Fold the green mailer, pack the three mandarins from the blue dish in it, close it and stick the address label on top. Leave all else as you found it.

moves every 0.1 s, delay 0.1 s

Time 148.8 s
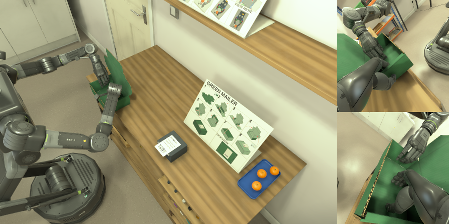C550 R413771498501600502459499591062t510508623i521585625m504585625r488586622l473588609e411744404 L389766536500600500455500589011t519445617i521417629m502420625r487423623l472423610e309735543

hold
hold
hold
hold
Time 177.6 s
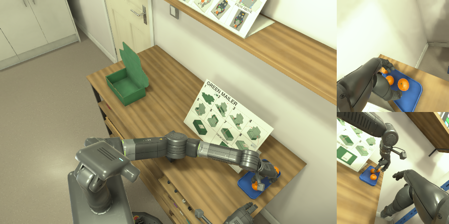C550 R569739314542587528572450547096t515488623i524606624m506606626r490540566l479539560e518757228 L605753355503600501400503491064t515493624i524414625m506414625r490460566l478461560e507717382

hold
hold
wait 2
L499498502
hold
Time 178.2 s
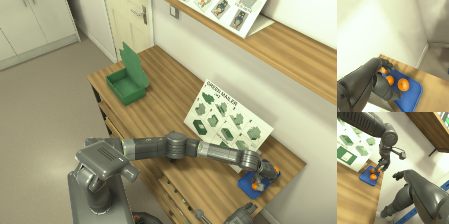C550 R569739314542587528572450547096t515488623i524606624m506606626r490540566l479539560e518757228 L606753355503600501400503491064t515493624i524414625m506414625r490460566l478461560e507717383

hold
hold
L498499500
hold
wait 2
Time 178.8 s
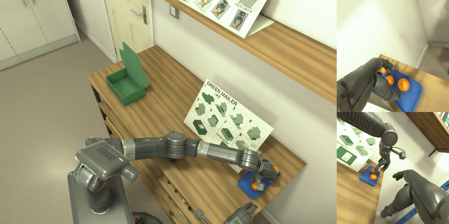C550 R569739314542587528572450547096t515488623i524606624m506606626r490540566l479539560e518757228 L605753356503600501400503491064t515493624i524414625m506414625r490460566l478461560e507717383

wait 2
L499508501e499501501
L498517501e499502503
L498523501e498503503
L498522501e499502502
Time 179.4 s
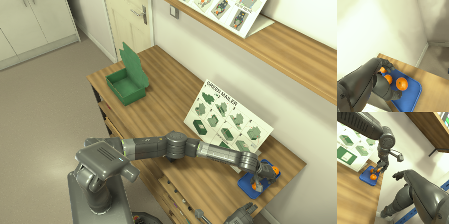C550 R569739314542587528572450547096t515488623i524606624m506606626r490540566l479539560e518757228 L605758356503600501400503491064t515493624i524414625m506414625r490460566l478461560e507718383

L499521501e499501501
L499518501
L499513501e500499500
L498509500e500498500
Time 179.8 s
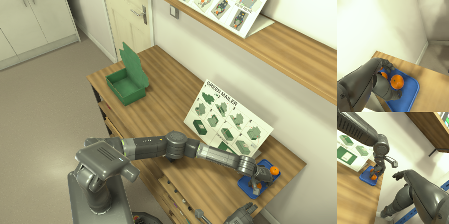C550 R569739314541587528572450547096t515488623i524606624m506606626r490540566l479539560e518757228 L605767356503600501400503491064t515493624i524414625m506414625r490460566l478461560e506719384

L499503501e500498500
Le500500499
hold
hold
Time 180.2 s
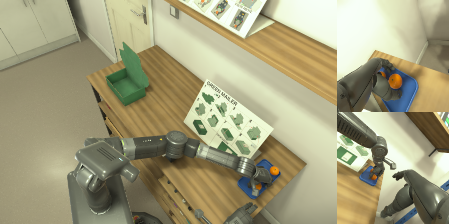C550 R569739314542587528572450547096t515488623i524606624m506606626r490540566l479539560e517757228 L605768356503600501400503491064t515493624i524414625m506414625r490460566l478461560e506718384

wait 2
Lt500495500i500505500m500504500
Lm500505500
Lt500495500i500505500m500505500
L498500500t500495500i500505500m500505500
Lt500496500i500505500m500505500
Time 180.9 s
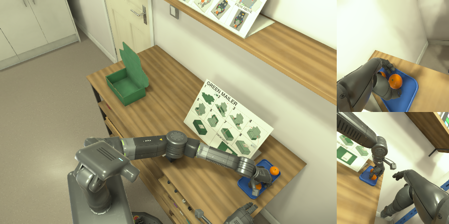C550 R569739314542587528572450547096t515488623i524606624m506606626r490540566l479539560e517757228 L605768356503600501400503491056t515488624i524417625m506418625r490460566l478461560e506718384

Lt500496500i500505500m500505500
Lt500496500i500505500m500505500
Lt500496500i500505500m500505500
Lt500496500i500505500m500505500
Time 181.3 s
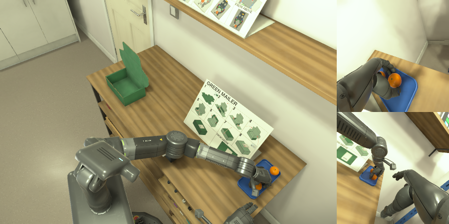C550 R569739314542587528572450547096t515488623i524606624m506606626r490540566l479539560e518757228 L605769356503600501400503491045t515484624i524423625m506424625r490460566l478461560e506718384

Lt500496500i500505500m500505500
Lt500501500i500505500m500499500
Lt500499500i499500500m500501500
Lt500494499i500501500m500503499l501500499
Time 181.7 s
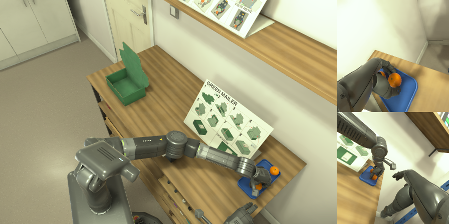C550 R569739314542587528572450547096t515488623i524606624m506606626r490540566l479539560e517757228 L605769356503600501400503491039t515483625i524428625m506427626r490460566l478461560e506718384

Lt500488498i500502499m500505498r500500497l501500497
Lt500491499m500504499
Lt500491499i499504499m500505499r500500497
Lr500500497l500500498
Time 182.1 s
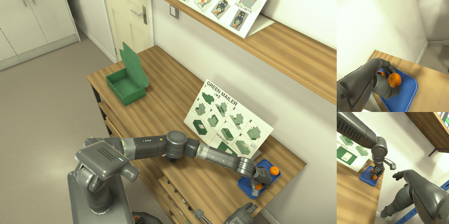C550 R569739314542587528572450547096t515488623i524606624m506606626r490540566l479539560e517757228 L605769356503600501400503491038t515481624i524428625m506428625r490460563l479461558e506718384

Ll501500498
Lt501491499i500504500r500500497l501500498
Lm500505499r500500497l500499498
Rt500505501i500496501m500499500 Ll500500498
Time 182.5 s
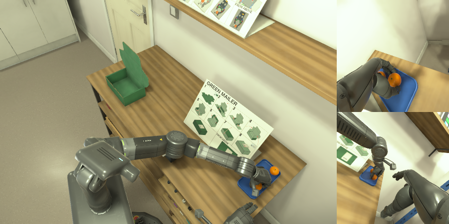C550 R569739314542587528572450547096t515488623i524606624m506606626r490540566l479539560e517757228 L605769356503600501400503491037t515480624i524428625m506428625r490460560l479460555e506718384

Rt500511501i500490501m500493500 L499492501i499505499m500506498r500499498l500500498
Rt500515501i500485501m500488500 L499484501t500490498r500499498l500499498
Rt500513500i500487500m500489500 L497473499l500499498
Rt500505500i500495500m500489500 L493464496r499499499
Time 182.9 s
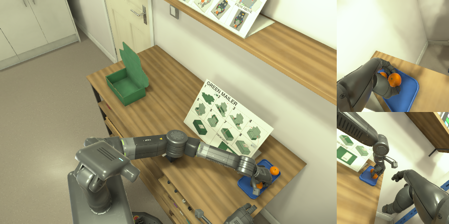C550 R570739314542587528572450547075t515503624i524591625m506595626r490540566l479539560e517757228 L605763356503600501400503491037t515481624i523429625m506428625r491459557l479459552e506716385

Rt500504500i500495500m500495500 L485460491t501489498r499499499l500499499
Ri500497500m500495500 L476461485
Rt500504500i500499500m500500499 L467465484i500505499r500498499e494489521
Rt500509500i500498500m500497500r500500499l500500499 L462470488500502500500e491491526
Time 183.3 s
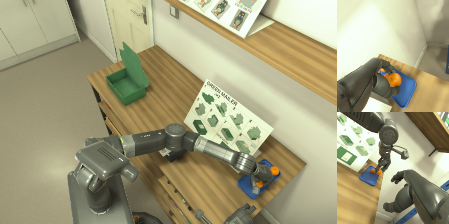C550 R569739314542587528572450547066t516507624i524587625m506589625r490540566l479539560e517757228 L597748350504600501400504491036t515480624i523429625m506428625r490458556l478458551e505711392

R504499507499499500500t499500500i500499500r499500500l501500500 L458477500500504500500e485496534
R510500516499497501500i500499500r499500500 L455485512499506499500e478503541
R520501528498494502500m500499500r500500501l500500501 L454490523499508499500e471504546
R528502537498492502500t500498500 L452494529499510499500
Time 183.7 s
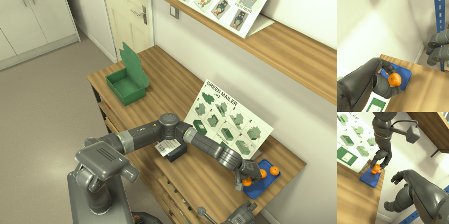C550 R572739318540587528572451550063t515508624i524586625m506587625r489540566l479539559e519756230 L582742352506600500400506497036t515480624i524429625m506429625r490457556l478458551e500710403

R533502542497491502500 L451495532499510499500
R533503543497491503500 L451495532499510499500
R533502543497490503500 L451495532500510499500
R533502542498490502500 L451495531500511499500
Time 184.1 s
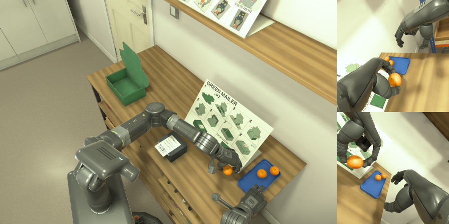C550 R587741337531591529566458562064t515507624i524586625m506587625r490540567l478539560e531750247 L561739366509600499401509513036t515480624i524429625m506429625r490457556l478458551e480713426

R534502542498491502500 L451495531499511499500e446497536
R534503543498491502500 L451495532499510498500
R534502543498491502500 L452495532499510498500
R534502542498491502500 L452496531500510499500
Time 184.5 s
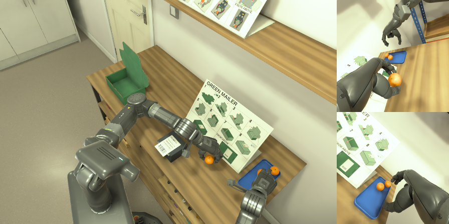C550 R601743355524593529558463572064t515507624i524586625m506587625r490540567l478539560e539741263 L541738379512599497404512526036t515480624i524429625m506429625r490457556l478458551e456712439

R533508539498492502500 L458496526500509499500
R531517533498494501500 L467496520500507499500
R524523523499497500500 L481497511499504500500
R518523514500499500500 L492498504499502500500
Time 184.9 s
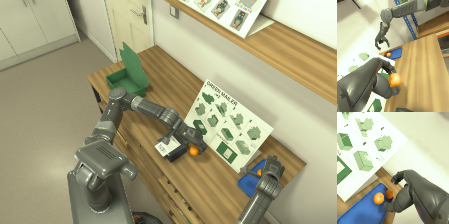C550 R612747368519594528553467578064t515507624i524586625m506587625r490540567l478539560e542731277 L528736388513599496407514535036t515480624i524429625m506429625r490457556l478458551e440709444

R510517506
hold
hold
hold
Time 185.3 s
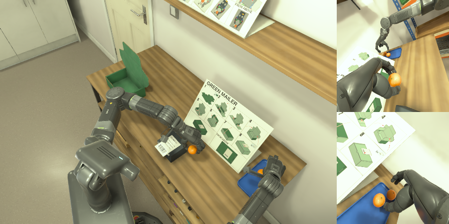C550 R616753371519594528552466578064t515507624i524586625m506587625r490540567l478539560e541728283 L528736388513599495408514536036t515480624i524429625m506429625r490457556l478458551e437709444

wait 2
L500499499
R500499498 L500499498
R500498498 L500499497
hold
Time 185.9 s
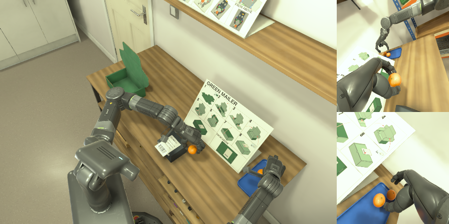C550 R616753371519594528552466578064t515507624i524586625m506587625r490540567l478539560e541729283 L528736388513599495408514536036t515480624i524429625m506429625r490457556l478458551e437709444

hold
hold
R499508498
R498517498
R497523498
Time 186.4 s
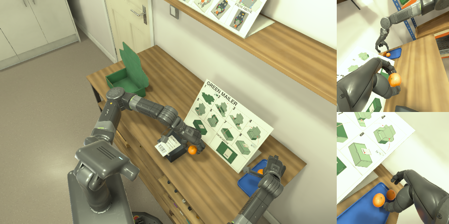C550 R616754370519594528552466578064t515507624i524586625m506587625r490540567l478539560e541729283 L528736388513599495408514536036t515480624i524429625m506429625r490457556l478458551e437709444

R498522499
R499521499
R499517499
R499513498
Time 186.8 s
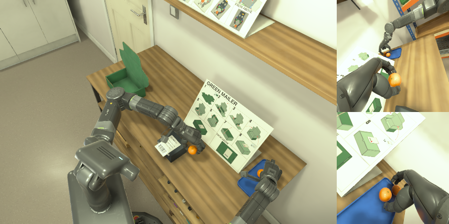C550 R616764370519594528552466578064t515507624i524586625m506587625r490540567l478539560e539733284 L528737388513599495408514536036t515480624i524429625m506429625r490457556l478458551e437709444

R499510498
hold
hold
hold
